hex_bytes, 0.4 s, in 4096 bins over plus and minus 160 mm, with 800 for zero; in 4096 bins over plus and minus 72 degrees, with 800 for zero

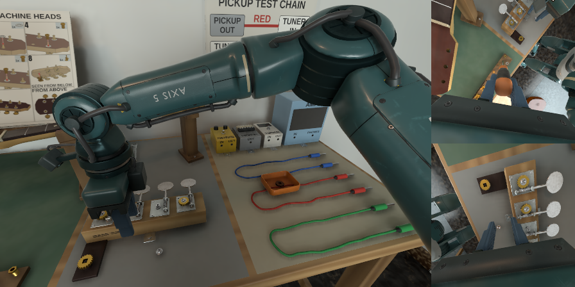R -159 292 232, 0 100 0, -22 0 98, 33. L -420 112 166, 22 97 5, 59 -9 -80, 28. Base. Camera 374, 0 49 87, 100 0 0

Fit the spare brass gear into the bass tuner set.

B7B7098A5800800800B24800800800800800800FFF800800800
